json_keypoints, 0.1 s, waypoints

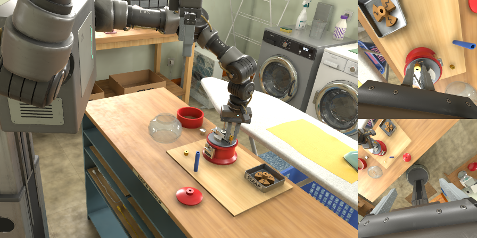R 379 -78 579, 0 0 -100, 0 -100 0, 110. L 631 229 132, 1 5 -100, -99 10 0, 17. Base. Camera 283 -896 828, 11 87 -49, 99 -7 8
{"right": {"points": [379.0, -77.5, 699.3, 379.1, -12.5, 579.3, 379.0, -142.5, 579.3]}, "left": {"points": [629.9, 223.1, 252.0, 612.3, 231.2, 132.2, 649.1, 227.4, 132.2]}, "base": [0.0, 0.0, 0.000]}

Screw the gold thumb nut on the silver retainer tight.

{"right": {"points": [379.3, -77.9, 699.5, 379.4, -12.9, 579.5, 379.3, -142.9, 579.5]}, "left": {"points": [630.9, 222.6, 251.6, 610.0, 228.6, 131.7, 652.0, 228.9, 131.8]}, "base": [0.6, 0.0, 0.000]}
